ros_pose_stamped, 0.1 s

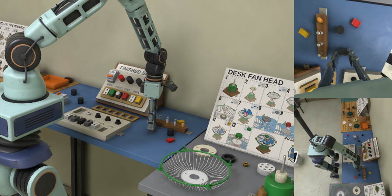R 476 -218 38, 0 0 -100, -93 -37 0, 31. Base. Camera -805 -987 704, 79 50 -35, 54 -84 5
pose: {position: {x: 0.4760, y: -0.2178, z: 0.0384}, orientation: {x: -0.827, y: 0.562, z: -0.001, w: 0.001}}
gripper: {position: 0.0307}
base: {forward: 0.0000, left: 0.0000, turn_left: 0.000}

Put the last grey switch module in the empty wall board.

pose: {position: {x: 0.4758, y: -0.2171, z: 0.0489}, orientation: {x: -0.827, y: 0.562, z: -0.002, w: 0.001}}
gripper: {position: 0.0000}
